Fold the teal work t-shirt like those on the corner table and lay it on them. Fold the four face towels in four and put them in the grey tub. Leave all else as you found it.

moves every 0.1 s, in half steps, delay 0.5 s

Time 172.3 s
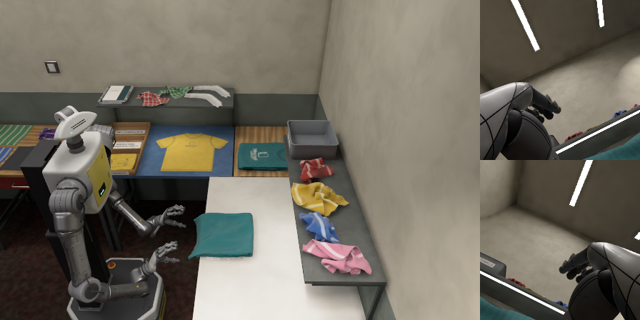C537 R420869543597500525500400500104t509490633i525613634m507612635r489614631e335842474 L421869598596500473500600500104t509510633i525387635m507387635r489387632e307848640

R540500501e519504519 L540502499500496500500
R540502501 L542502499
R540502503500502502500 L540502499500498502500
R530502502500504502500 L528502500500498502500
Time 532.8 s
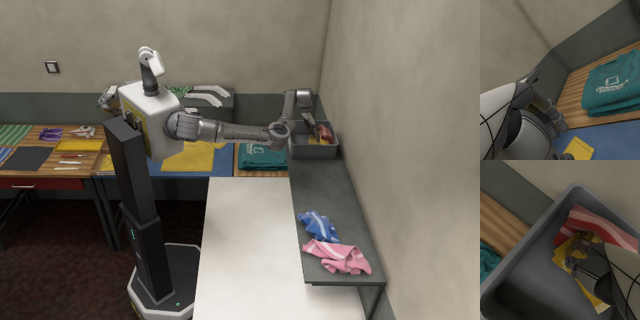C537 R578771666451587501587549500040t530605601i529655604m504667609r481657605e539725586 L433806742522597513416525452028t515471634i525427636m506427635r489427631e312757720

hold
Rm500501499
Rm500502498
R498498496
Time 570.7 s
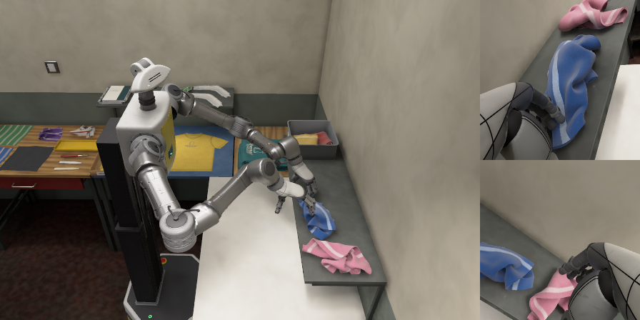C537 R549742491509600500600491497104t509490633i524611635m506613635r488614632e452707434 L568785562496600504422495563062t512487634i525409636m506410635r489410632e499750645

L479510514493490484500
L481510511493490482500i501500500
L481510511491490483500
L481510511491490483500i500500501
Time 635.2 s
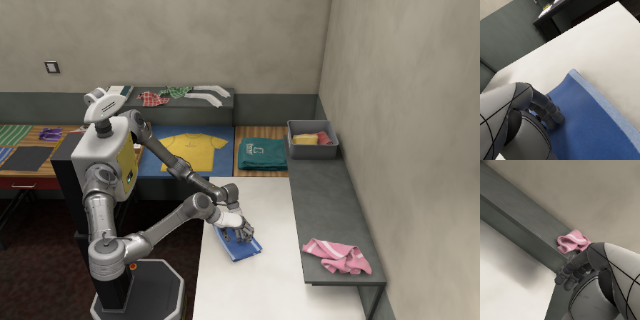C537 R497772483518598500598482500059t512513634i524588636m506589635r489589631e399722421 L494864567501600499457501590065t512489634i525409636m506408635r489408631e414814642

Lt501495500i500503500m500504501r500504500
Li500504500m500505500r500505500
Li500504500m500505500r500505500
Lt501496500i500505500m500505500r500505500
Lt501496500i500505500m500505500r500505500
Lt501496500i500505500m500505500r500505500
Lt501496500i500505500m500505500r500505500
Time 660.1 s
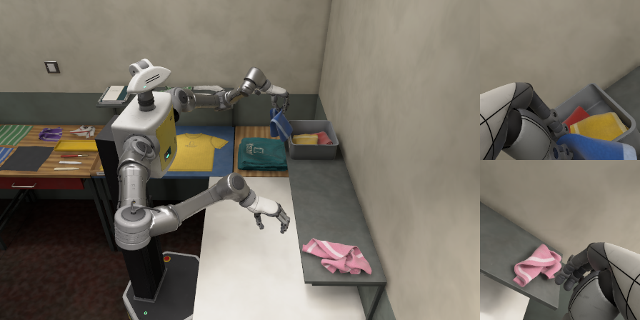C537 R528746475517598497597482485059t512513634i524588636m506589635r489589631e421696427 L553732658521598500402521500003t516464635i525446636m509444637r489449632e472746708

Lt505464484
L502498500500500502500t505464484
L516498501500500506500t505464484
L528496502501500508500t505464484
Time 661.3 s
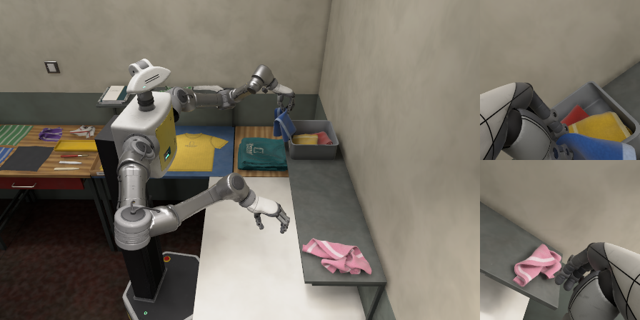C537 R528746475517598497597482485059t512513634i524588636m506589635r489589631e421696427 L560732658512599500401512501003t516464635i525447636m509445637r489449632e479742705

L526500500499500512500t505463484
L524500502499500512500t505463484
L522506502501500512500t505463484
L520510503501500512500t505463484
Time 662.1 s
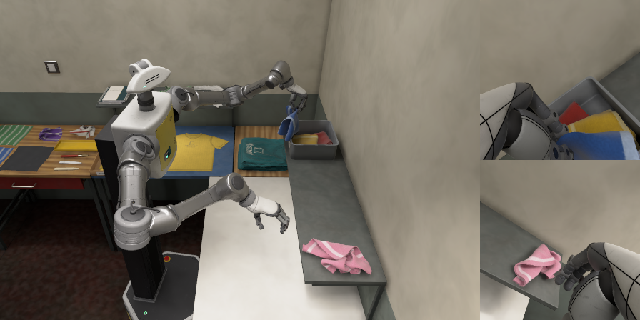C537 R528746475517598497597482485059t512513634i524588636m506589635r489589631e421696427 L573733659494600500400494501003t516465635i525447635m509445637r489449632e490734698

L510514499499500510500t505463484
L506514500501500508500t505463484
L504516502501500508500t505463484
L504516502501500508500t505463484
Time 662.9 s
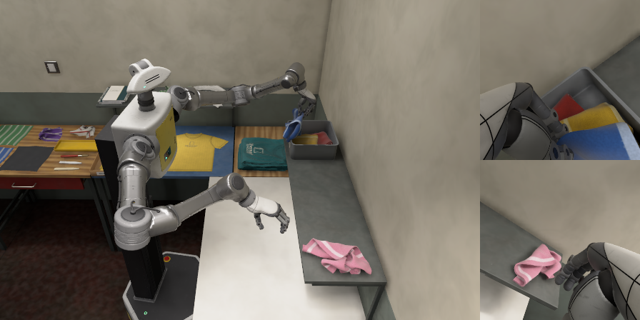C537 R528746475517598497597482485059t512513634i524588636m506589635r489589631e421696427 L581739659476597500403476501002t516465635i525447635m509445637r489449632e498729690

Lt505462484
Lt505462484
Lt505462483
Lt505462483
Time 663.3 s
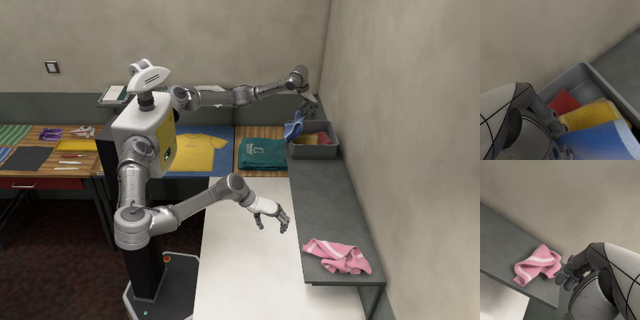C537 R528746475517598497597482485059t512513634i524588636m506589635r489589631e421696427 L582743659470595500405470501002t516465635i525447635m509446637r489449632e500728687

Lt505462483
Lt505462483
Lt505462483
Lt505462483
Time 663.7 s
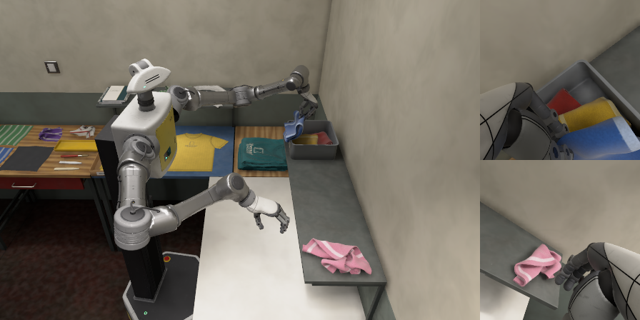C537 R528746475517598497597482485059t512513634i525588636m506589635r489589631e421696427 L582743659469595500405469501002t516465635i525447635m509445637r489449632e500728687

Lt505462483
L496498500500498500500t505462483
L488500501500496500500t505462483e498498504
L480500501500492500500t505462483e491496515
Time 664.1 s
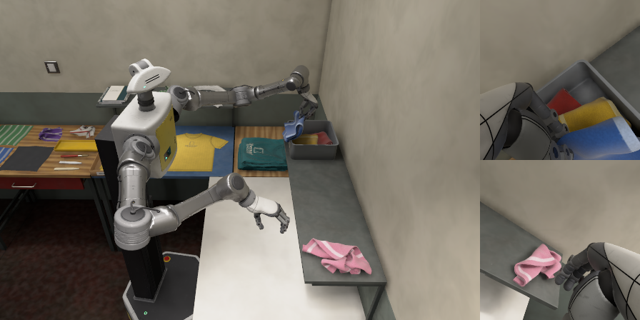C537 R528746475517598497597482485059t512513634i524588636m506589635r489589631e421696427 L582743659469595500405469501002t516465635i525447635m509445637r489449632e500728687

L476498502500490500500t505462483e489492519
L476498502498492500500t505462483e489496517
L478504502498492502500t505462483e491498513
L482510501500492502500t505462483e491496513
L484512501500492502500t505462483e493496511
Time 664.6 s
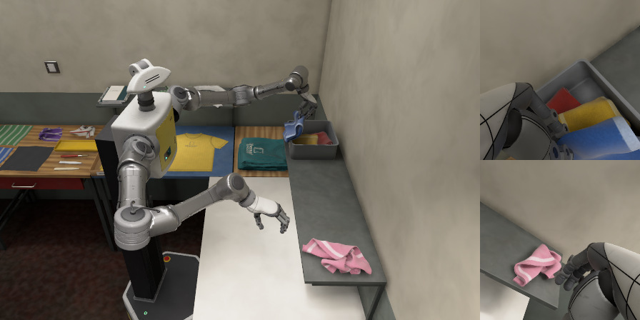C537 R528746475517598497597482485059t512513634i524588636m506589635r489589631e421696427 L581743659469595500405469499002t516465635i525447635m509445637r489449632e499728688

L484514499498494504500t505462483e493496511
L488514501t505462483e495494508
L492514501t505462483e498496504
L496516500500500502500t505462483e498492504
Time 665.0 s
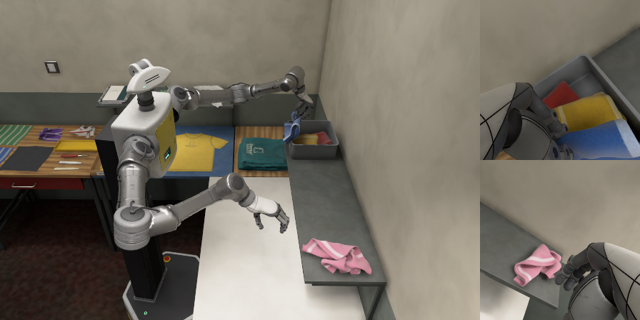C537 R528746475518598497597482485059t512513634i524588636m506589635r489589631e421696427 L576744659469595497405469492002t516465635i525447635m509445637r489449632e496728693

L496516500t505462483e502492502
L496508502500498502500t505462483e502494500
Lt505462483e504500496
Lt505462483
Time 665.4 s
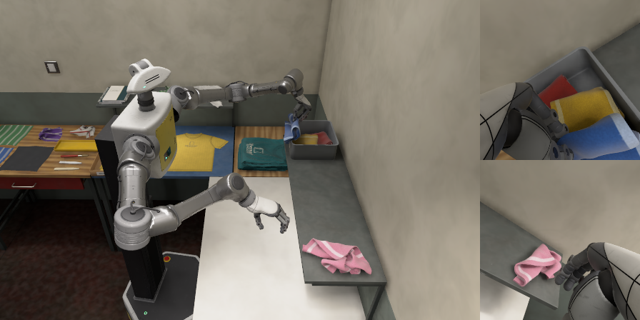C537 R528746475517598497597482485059t512513634i524588636m506589635r489589631e421696427 L574748659468595496406467489002t516465635i525447635m509445637r489449632e494727696

Lt505462483
Lt505462483
L498498500t505462483
Lt505462483
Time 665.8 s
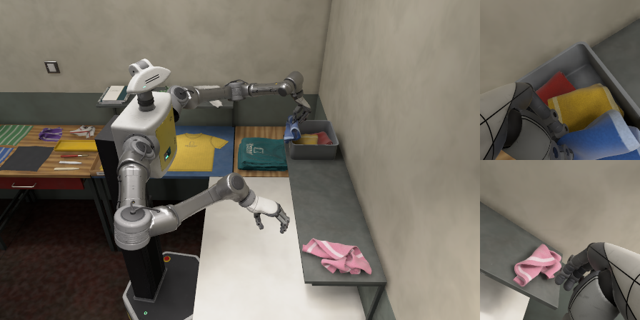C537 R528746475517598497597482485059t512513634i524588636m506589635r489589631e421696427 L574751659466594496407466489002t516465635i525447635m509445637r489449632e493725698

Lt505462483
L502502500500502500500t505462483
L512506499500504500500t505462483
L520512501500504500500t505462483
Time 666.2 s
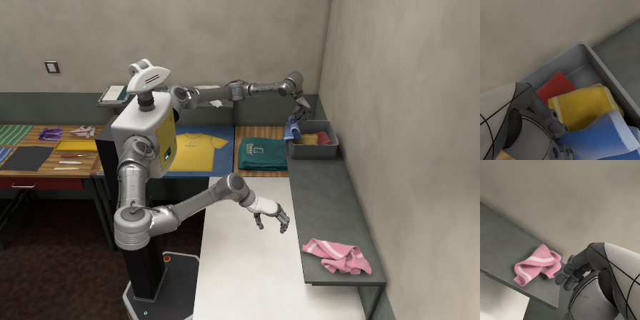C537 R528746475517598497597482485059t512513634i524588636m506589635r489589631e421696427 L573750659466594496407466489002t516465635i525447635m509445637r489449632e493725698

L524514500500504500500t505462483
L524514500500504498500t505462483
L524512500t505462483
L524510500500502500500t505462483
L524510500500504500500t505462483
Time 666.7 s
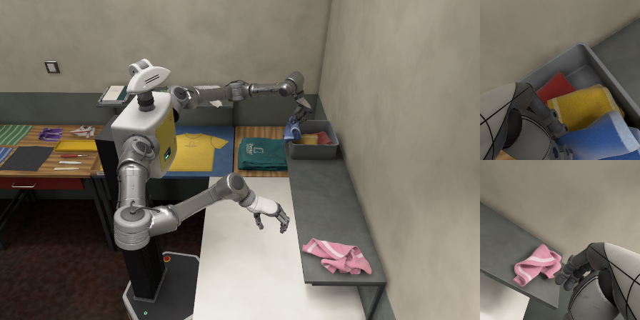C537 R528746475518598497597482485059t512513634i524588636m506589635r489589631e421696427 L575751659466594496407466490002t516465635i525447635m509445637r489449632e494726697

L524512500t505462483
L524510500500502498500t505462483
L524510502502502498500t505462483
L522510502502504496500t505462483
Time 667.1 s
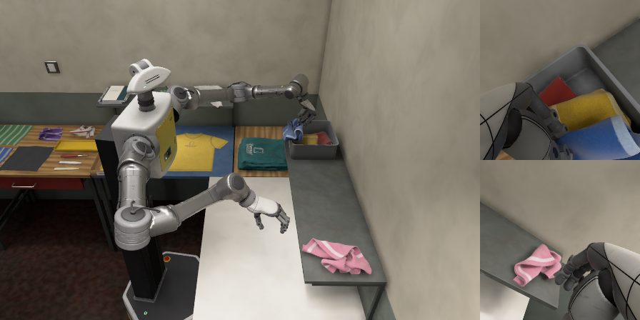C537 R528746475517598497597482485059t512513634i524588636m506589635r489589631e421696427 L581755659466594497406466493002t516465635i525447635m509445637r489449632e497726693

L522506500t505462483
L520506501500502496500t505462483
L520508501500504496500t505462483
L522508500500504496500t505462483
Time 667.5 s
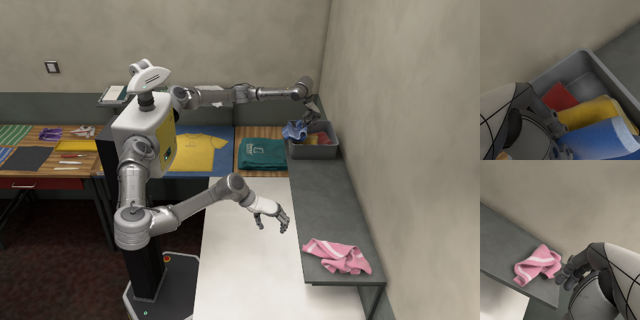C537 R528746475517598497597482485059t512513634i524588636m506589635r489589631e421696427 L587757658466594498406465495002t516465635i525447635m509445637r489449632e500725688

L516504501502502496500t505462483
L506502500t505462483
L498500500t505462483
Lt505462483
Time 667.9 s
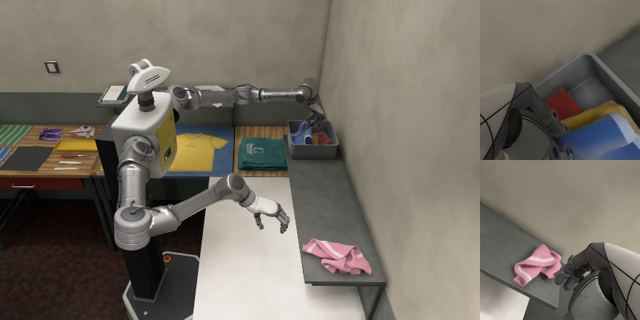C537 R528746475517598497597482485059t512513634i524588636m506589635r489589631e421696427 L593760659467594499406467497002t516465635i525447635m509446637r489449632e503725684

Lt505462483
Lt505462483
Lt505462483
Lt505462483
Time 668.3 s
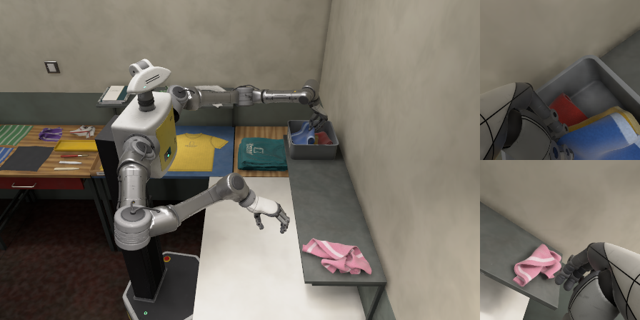C537 R528746475517598497597482485059t512513634i524588636m506589635r489589631e421696427 L597761659469595500405469499002t516465635i525447635m509445637r489449632e504725681

Lt505462483
L502498502498502502500t505462483
L512502501498502504500t505462483
L520504499500502506500t505462483
L522504498500502506500t505462483
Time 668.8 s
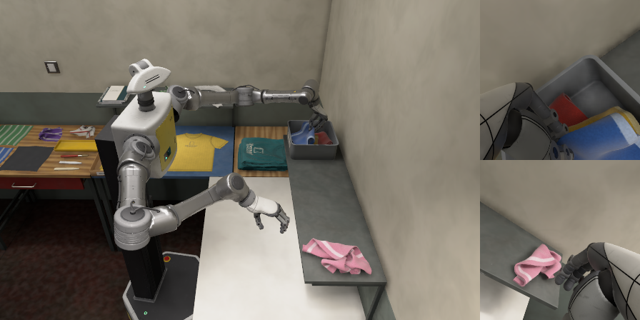C537 R528746475517598497597482485059t512513634i524588636m506589635r489589631e421696427 L597761659469595500405469499002t516465635i525447635m509445637r489449632e504725682

L518502499500502504500t505462483
L512498501t505462483
L508498501500500500500t505462483
L508498501500500502500t505462483
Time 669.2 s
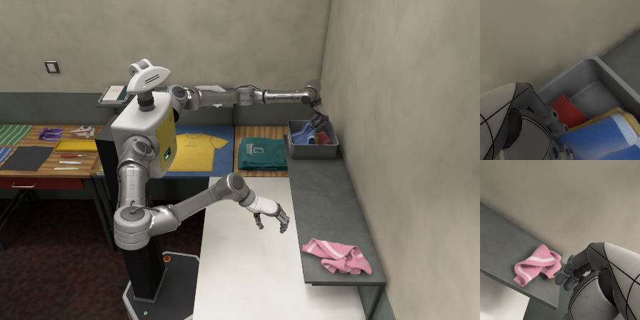C537 R528746475518598497597482485059t512513634i524588636m506589635r489589631e421696427 L599762659467594500406467500002t516465635i525447635m509446637r489449632e506724679

L510500501t505462483
L510500501t505462483
L506500500t505462483
Lt505462483
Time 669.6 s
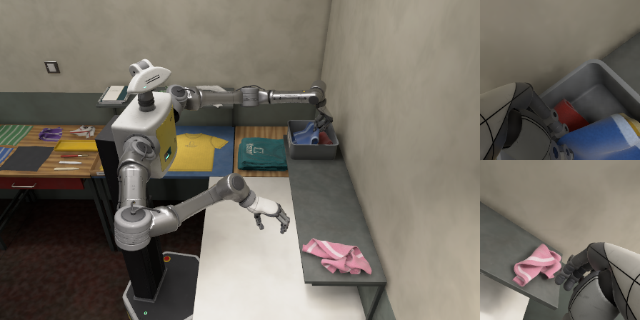C537 R528746474517598497597482485059t512513634i524588636m506589635r489589631e421696427 L603763658464593500407464501002t516465635i525447635m509446637r489449632e510720671

Lt505462483
Lt505462483
Lt505462483
Lt505462483
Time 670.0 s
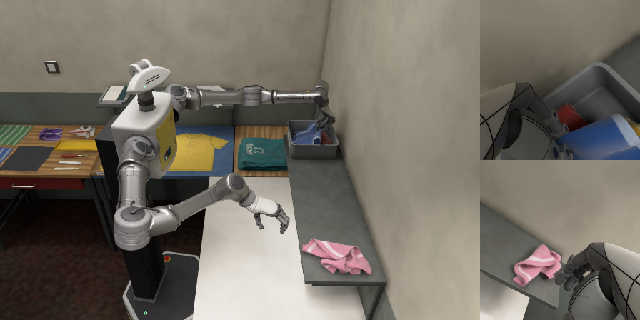C537 R528746475517598497597482485059t512513634i524588636m506589635r489589631e421696427 L606763658463593500407463501002t516465635i525447635m509446637r489449632e513716664

Lt505462483
L492498497t505462483
Lt505462483
Lt505462483
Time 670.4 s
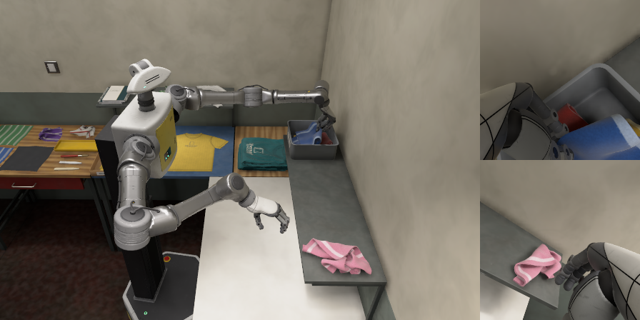C537 R528746475518598497597482485059t512513634i524588636m506589635r489589631e421696427 L606763659463593500407463501002t516465635i525447635m509446637r489449632e513715663

Lt505462483
Lt505462483
Lt505462483
Lt505464485r500499500
L492500501t502478492i498506497m498501497r500491501
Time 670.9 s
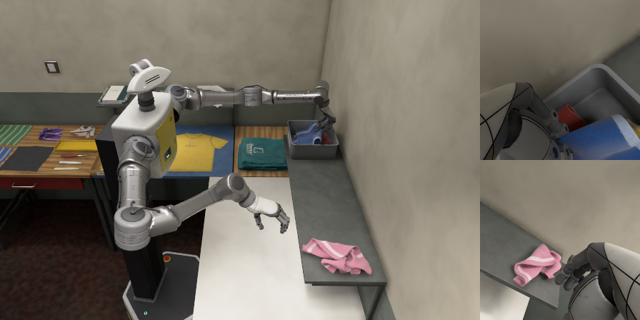C537 R528746475517598497597482485059t512513634i524588636m506589635r489589631e421696427 L606763658463593500407463501002t516465635i525447635m509446637r489449632e513716663

Lt498505498i501480502m498479500r500471503
L490500503t496524499i501467501m499465501r500460501
L492500501t495531499i500468499m498468499r500473498
L492500501500500498500t496522499i498480498m499483498
L492498501t499508499i499489499m499493498r500494498
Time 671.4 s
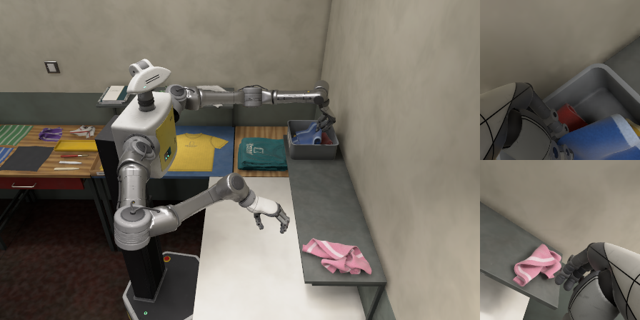C537 R528746475517598497597482485059t512513634i524588636m506589635r489589631e421696427 L606763658463593500407463501003t516465635i525447635m509446637r489448632e513716663

L492498501500500496500t500501500i500495500
L492498499500500494500r500497500
L492498501499500492500
L494496502499500492500
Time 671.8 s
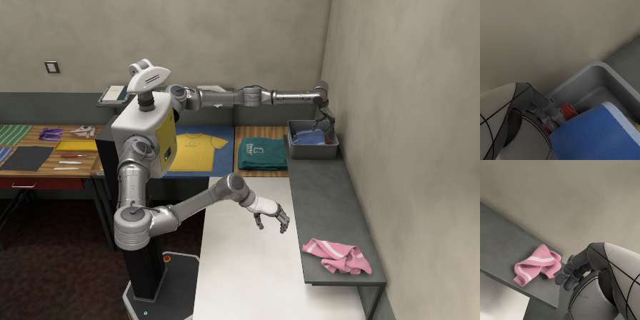C537 R528746475517598497597482485059t512513634i524588636m506589635r489589631e421696427 L606763658463593500407463501061t512489634i526413636m507410636r489410632e513717665

L494496502499500492500
L496496500499500492500
L496496500499500490500
L498494500499500490500
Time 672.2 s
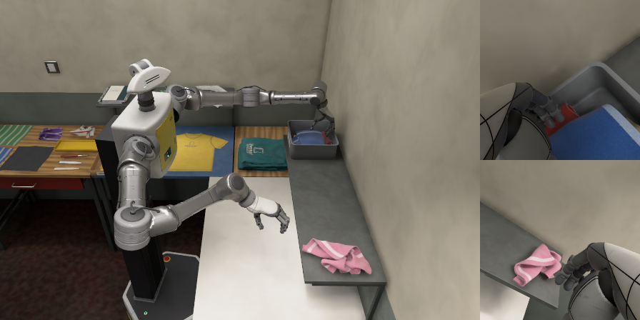C537 R528746475517598497597482485059t512513634i524588636m506589635r489589631e421696427 L605763658467594500406467501070t512492634i525406636m506406635r489406631e511719668

L496496502499500492500
L496496500499500492500
L498496500499500490500
L498496502499500490500
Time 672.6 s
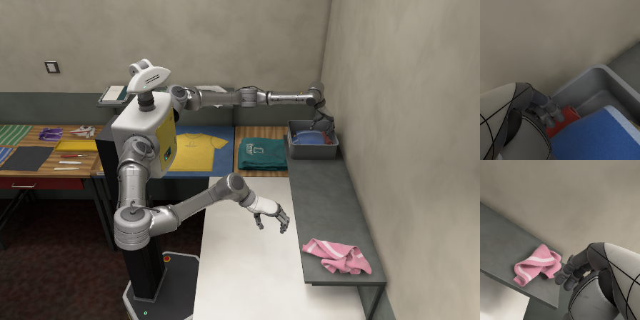C537 R528746475517598497597482485059t512513634i524588636m506589635r489589631e421696427 L605763658473596500404473501070t512492634i525406636m506406635r489406631e509722673

L496496502499500490500
L496496500499500490500
L498496500499500492500
L498496500499500492500
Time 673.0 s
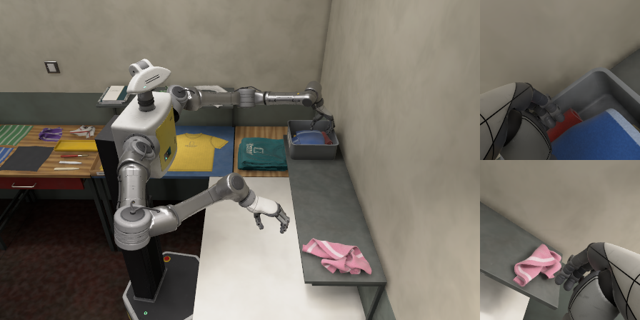C537 R528746475517598497597482485059t512513634i524588636m506589635r489589631e421696427 L606762658479598500402479501070t512492634i525406636m506406635r489406632e506725677

L498496500499500490500
L496496500501500490500
hold
hold
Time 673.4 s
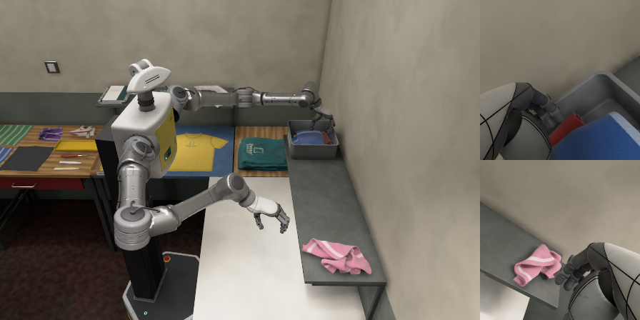C537 R528746475517598497597482485059t512513634i524588636m506589635r489589631e421696427 L606762658487599500401487501070t512492634i525406636m506406635r489406632e504727681

hold
L498498500
hold
hold
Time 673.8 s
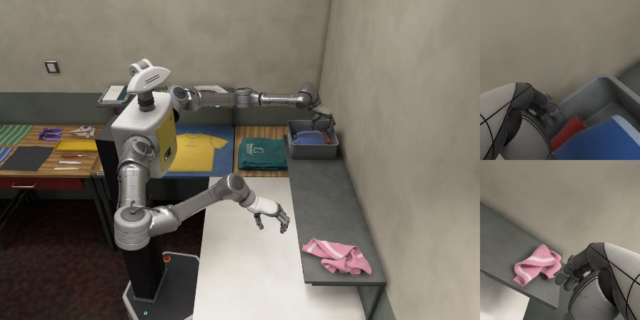C537 R528746475517598497597482485059t512513634i524588636m506589635r489589631e421696427 L606761658493600500400493501070t512492634i525406636m506406635r489406632e502729684

hold
hold
L498498502
L500498502
L500498502
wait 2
L490480503e504486502
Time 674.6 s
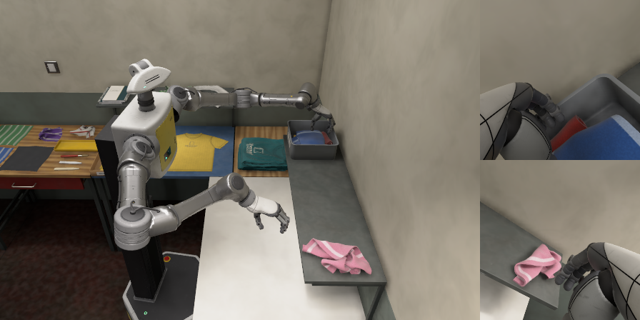C537 R528746475517598497597482485059t512513634i524588636m506589635r489589631e421696427 L606761658493600500400493501070t512492634i525406636m506406635r489406632e501730684

L486462505500500502500e504476504
L484452505
L482452505498500502500
L473454508
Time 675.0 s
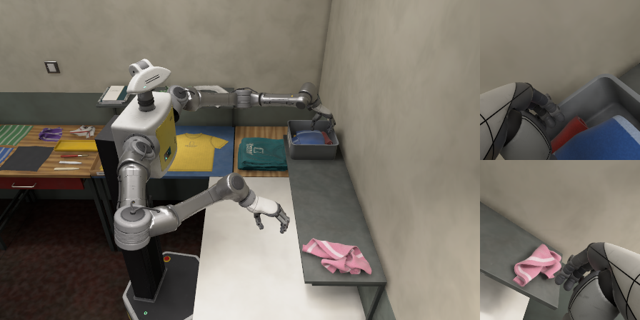C537 R528746475517598497597482485059t512513634i524588636m506589635r489589631e421696427 L607761659493600500400493501070t512492634i525406636m506406635r489406632e502729684

L461456511500500502500
L455456513
L455454513500500504500
L455456511
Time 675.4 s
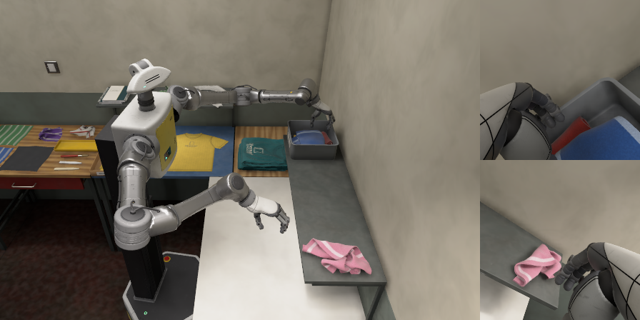C537 R528746475517598497597482485059t512513634i524588636m506589635r489589631e421696427 L605755659492600501400492501070t512492634i525406636m506406635r489406632e501726686

L455458511
L453466511
L453476511
L451480514
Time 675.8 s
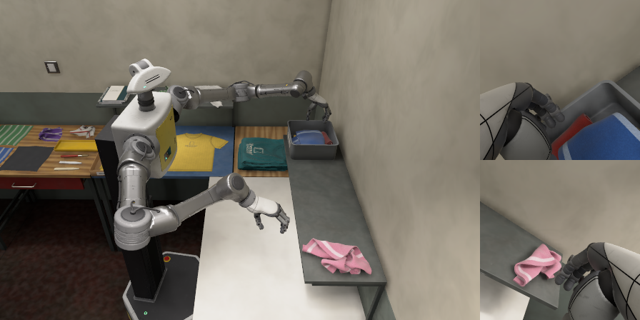C537 R528746475517598497597482485059t512513634i524588636m506589635r489589631e421696427 L598746661492600500400492501070t512492634i525406636m506406635r489406632e498723692

L451480514
L451480512
L455480511e476486526
L471488508e487488515
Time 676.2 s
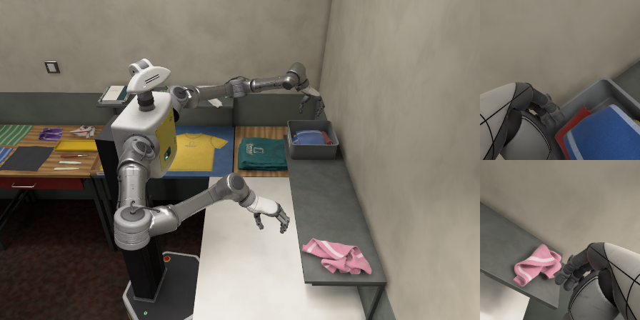C537 R528746475517598497597482485059t512513634i524588636m506589635r489589631e421696427 L589737664491600501400491501070t512492634i525406636m506406635r489406632e494720698

hold
hold
hold
hold
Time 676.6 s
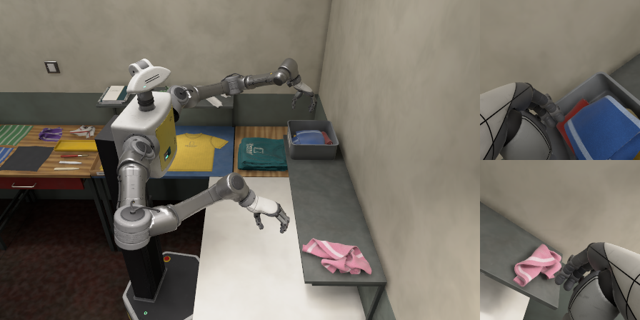C537 R528746475517598497597482485059t512513634i524588636m506589635r489589631e421696427 L579733666491600501400491501070t512492634i525406636m506406635r489406632e488720705

L488506497500500504500t500501500i500499500m500499500r500499500
L477516492498500506500t499505500i500495500m500495500r500495500
L473520490499500508500t499508500i500492500m500492500r500492500
L475520492501500508500t498510500i500490500m500490500r500490500
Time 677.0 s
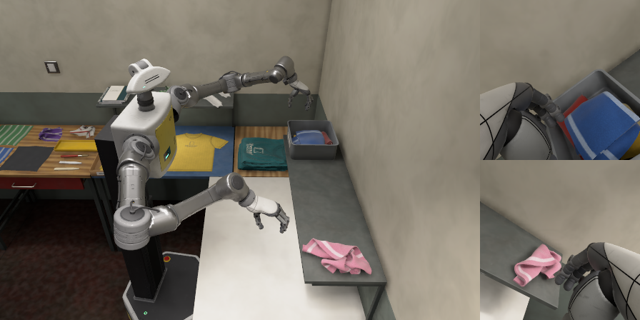C537 R528746475517598497597482485059t512513634i524588636m506589635r489589631e421696427 L575732667490600500400490501070t512492634i525406636m506406635r489406632e485718708

L477520492501500508500t498510500i500490500m500490500r500490500
L477522490499500508500t499509499i500491499m500491500r500491500
L477522490499500510500m500494500
L477522490501500508500t500503500
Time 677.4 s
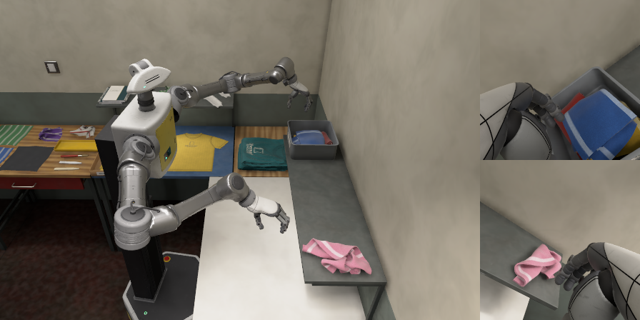C537 R528746475517598497597482485059t512513634i524588636m506589635r489589631e421696427 L573734666488599500401488501073t511494634i525405636m506404635r489404632e485719708

L477528492500500504500
L477538492
L477542494
L477544494
